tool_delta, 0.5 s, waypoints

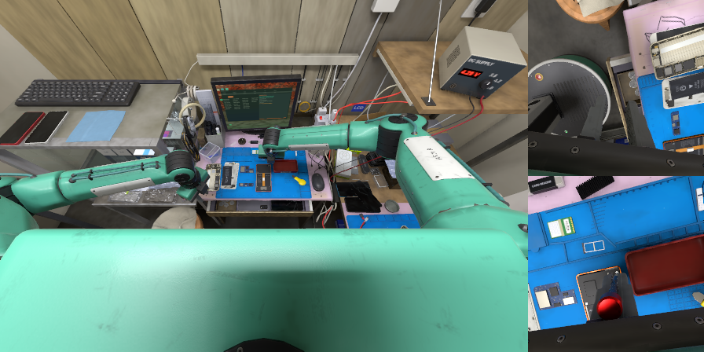R 31 697 487, -1 97 26, 100 2 -5, 6. L -238 630 272, 0 100 0, 41 0 91, 26. Base. Head 0 60. Camera 765, 0 87 50, 100 0 0

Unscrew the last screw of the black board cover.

R502496501469500627494 L500500501500500500500 B500500500
